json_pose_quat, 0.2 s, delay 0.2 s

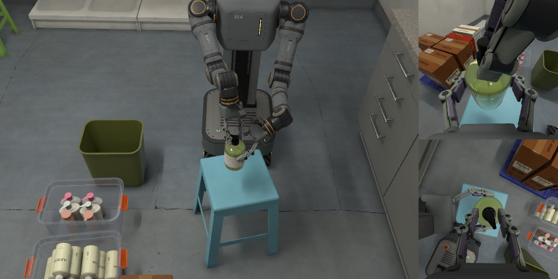R 667 -55 743, 33 17 -93, 45 -89 0, 42. L 674 -55 676, 41 -81 -42, -89 -45 -1, 80. Camera 1706 -129 1844, -68 -2 -73, -3 100 0
{"right": {"position": [0.667, -0.055, 0.743], "rotation": [0.043, -0.956, -0.225, -0.185], "gripper": 0.042}, "left": {"position": [0.674, -0.055, 0.676], "rotation": [0.277, 0.716, -0.446, 0.460], "gripper": 0.080}}

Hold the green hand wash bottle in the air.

{"right": {"position": [0.661, -0.043, 0.742], "rotation": [0.022, -0.969, -0.233, -0.077]}, "left": {"position": [0.664, -0.046, 0.678], "rotation": [0.277, 0.715, -0.446, 0.462], "gripper": 0.070}}
